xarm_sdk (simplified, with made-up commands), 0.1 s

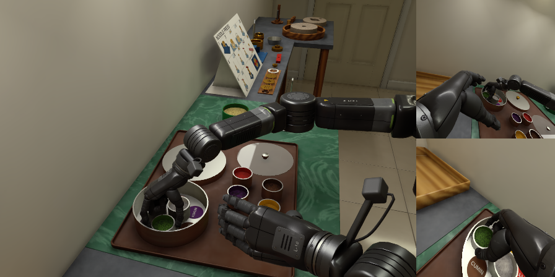R 710 -37 49, -3 31 -95, 100 10 0, 38, tips 15 10 124, 15 81 125, 6 45 63, -10 43 56, -22 42 51. L 501 122 260, 13 -86 -50, -97 0 -24, 96, tips 15 12 123, 21 -106 124, 4 -106 125, -13 -107 122, -28 -104 102. Camera 565 547 676, 4 -84 -54, -100 -5 -1
right.set_servo_cartesian([710.4, -37.5, 49.0, -179.9, -17.9, 95.5])
right.set_gripper_position(339)
right.move_thumb(15.0, 9.7, 124.2)
right.move_index(14.8, 81.1, 125.4)
right.move_middle(6.1, 44.8, 62.8)
right.move_ring(-10.2, 42.8, 56.0)
right.move_little(-22.1, 41.5, 50.7)
left.set_servo_cartesian([500.7, 121.9, 259.9, -154.1, -56.1, -111.8])
left.set_gripper_position(850)
left.move_thumb(15.0, 11.9, 123.1)
left.move_index(21.1, -105.6, 124.2)
left.move_middle(4.0, -106.2, 125.3)
left.move_ring(-12.6, -106.9, 121.5)
left.move_little(-28.1, -104.4, 102.2)

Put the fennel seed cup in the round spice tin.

right.set_servo_cartesian([706.2, -39.9, 76.8, -180.2, -17.3, 96.3])
right.set_gripper_position(370)
right.move_thumb(15.0, 6.7, 124.1)
right.move_index(14.8, 84.7, 125.4)
right.move_middle(6.1, 44.3, 64.8)
right.move_ring(-10.2, 42.9, 57.4)
right.move_little(-22.0, 41.0, 52.2)
left.set_servo_cartesian([500.4, 121.7, 260.2, -154.0, -56.0, -111.9])
